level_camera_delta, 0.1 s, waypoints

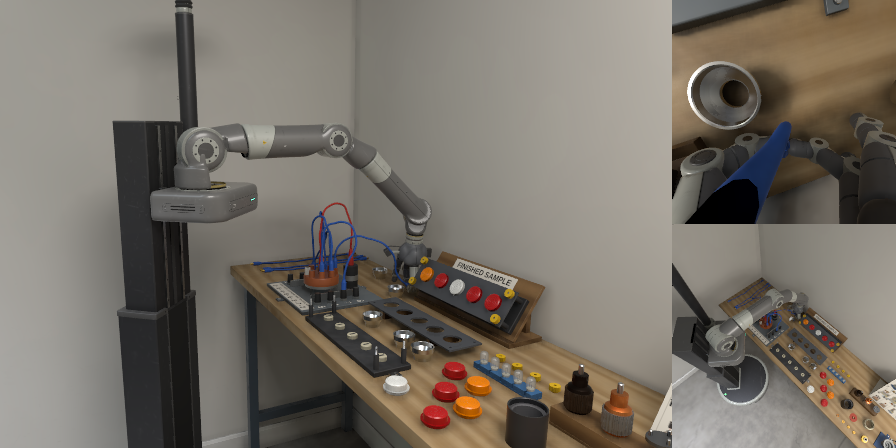R 258 560 1766, -5 99 13, -10 -14 98, 8, tips 0 -17 156, 30 95 177, 0 13 157, -30 94 176. Base. Camera 558, 0 18 98, 100 -1 0

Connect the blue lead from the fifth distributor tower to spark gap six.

R499505499500500501492t500517491i500500500m500472482r500500500 B500500500
